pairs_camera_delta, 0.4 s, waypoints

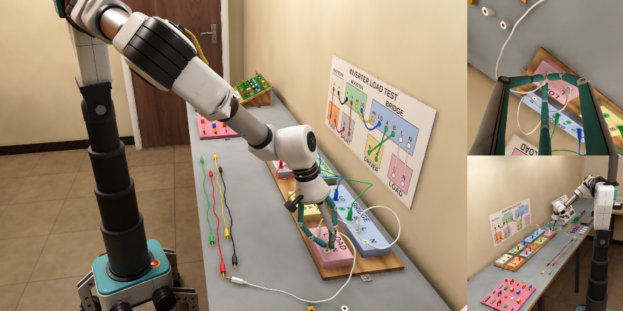R 245 225 912, 34 87 35, -20 -30 93, 10, tips 0 -11 198, 11 6 199, -10 5 199. Base. Camera 703, -2 -88 -47

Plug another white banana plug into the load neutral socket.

position x=-3 y=+0 z=+3 rotation rx=+0.8 ry=-1.6 rz=+2.8 grip=-10 thumb thumb_x=-1 thumb_y=+7 thumb_z=-2 index index_x=-1 index_y=-3 index_z=-1 middle middle_x=+8 middle_y=-8 middle_z=-3 | base forward=+0 left=-1 turn_left=+0.0
